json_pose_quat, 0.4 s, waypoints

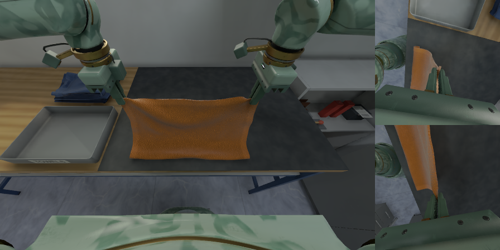R 444 -202 202, 1 1 -100, 100 0 1, 4. L 445 201 202, 2 0 -100, 100 0 2, 6. Base. Head 0 55. Camera 159 0 472, 57 0 -82, 0 -100 0
{"right": {"position": [0.444, -0.202, 0.202], "rotation": [0.001, 0.707, 0.707, 0.006], "gripper": 0.004}, "left": {"position": [0.445, 0.201, 0.202], "rotation": [0.007, 0.707, 0.707, 0.004], "gripper": 0.006}, "base": [0.000, 0.000, 0.000], "head": [-0.001, 0.959]}

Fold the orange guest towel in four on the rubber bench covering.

{"right": {"position": [0.478, -0.201, 0.170], "rotation": [0.026, 0.706, 0.707, 0.023], "gripper": 0.002}, "left": {"position": [0.480, 0.201, 0.171], "rotation": [0.028, 0.706, 0.708, 0.023], "gripper": 0.007}, "head": [-0.009, 0.958]}
